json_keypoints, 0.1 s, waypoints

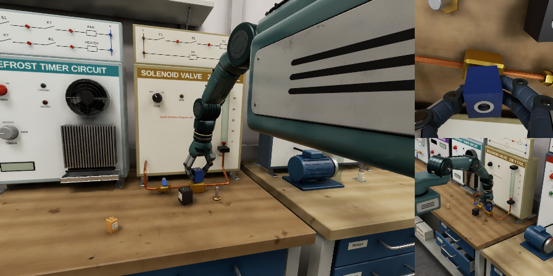R 645 104 65, 21 6 -98, -21 98 2, 26, tips 0 -21 121, 10 20 123, -10 20 123. Camera -13 267 313, 94 -28 -18, -28 -96 3
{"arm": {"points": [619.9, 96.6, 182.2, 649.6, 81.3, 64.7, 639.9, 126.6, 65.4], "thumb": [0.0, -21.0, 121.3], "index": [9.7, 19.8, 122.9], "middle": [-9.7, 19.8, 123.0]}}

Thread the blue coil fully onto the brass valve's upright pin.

{"arm": {"points": [619.4, 96.5, 183.6, 647.8, 87.0, 66.2, 640.7, 120.3, 66.7], "thumb": [0.0, -22.0, 121.3]}}
